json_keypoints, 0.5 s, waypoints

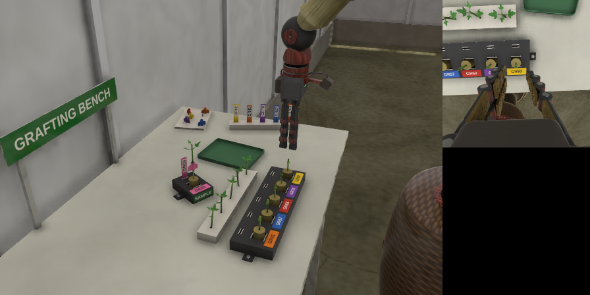R 493 11 151, 0 0 -100, 30 -95 0, 37. Base. Camera -3 902 669, 56 -68 -48, -77 -63 -1
{"arm": {"points": [492.9, 10.7, 270.9, 484.7, 38.2, 150.9, 501.8, -16.5, 150.9]}, "base": [0.0, 0.0, 0.000]}

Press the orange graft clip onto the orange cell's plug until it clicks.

{"arm": {"points": [494.9, 11.3, 323.5, 485.9, 38.8, 203.6, 503.0, -16.0, 203.4]}}
